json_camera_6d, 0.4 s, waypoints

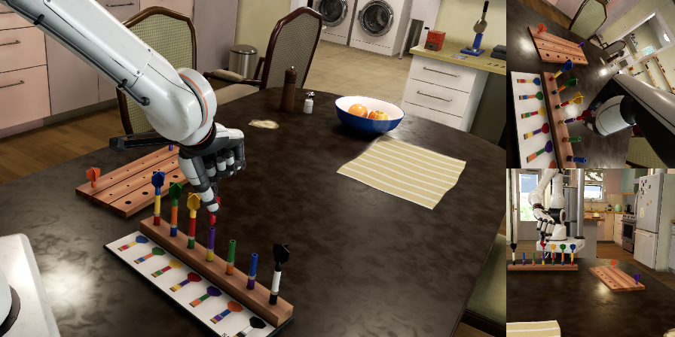R -76 61 942, 18 85 50, 1 -51 86, 0, tips 21 55 176, 23 78 178, 9 64 90, -14 61 79, -31 60 72. Camera 659, 11 -89 -45
{"arm": {"position": [-0.076, 0.061, 0.942], "rotation": [-0.984, 0.148, 0.103, 0.013, -0.512, 0.859], "gripper": 0.000, "thumb": [0.021, 0.055, 0.176], "index": [0.023, 0.078, 0.178], "middle": [0.009, 0.064, 0.090], "ring": [-0.014, 0.061, 0.079], "little": [-0.031, 0.060, 0.072]}}

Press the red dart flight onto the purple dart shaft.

{"arm": {"position": [-0.077, 0.068, 0.945], "rotation": [-0.984, 0.148, 0.104, 0.013, -0.512, 0.859], "gripper": 0.000, "thumb": [0.027, 0.085, 0.164], "index": [0.029, 0.048, 0.163], "middle": [0.009, 0.064, 0.089], "ring": [-0.014, 0.061, 0.079], "little": [-0.031, 0.060, 0.072]}}
